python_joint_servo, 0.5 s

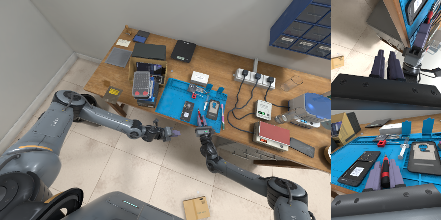R joints 43 32 -118 79 59 -21 -117, 521 -114 33, 90 38 -21, 39 -92 0, 19. L joints 55 38 -118 106 9 -21 -24, 372 -2 29, 36 -68 -64, 42 -50 76, 12. Torso joints 452. Camera 213 19 810, 34 12 -93, 34 -94 0
right.servo_j([0.744, 0.563, -2.055, 1.379, 1.029, -0.366, -2.036])
right.gripper.move(0.019)
left.servo_j([0.968, 0.663, -2.051, 1.844, 0.155, -0.375, -0.427])
left.gripper.move(0.012)
torso.move(0.452)

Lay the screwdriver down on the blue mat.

right.servo_j([0.760, 0.574, -2.062, 1.405, 1.030, -0.377, -2.044])
right.gripper.move(0.000)
left.servo_j([0.981, 0.672, -2.050, 1.865, 0.146, -0.385, -0.421])
torso.move(0.443)
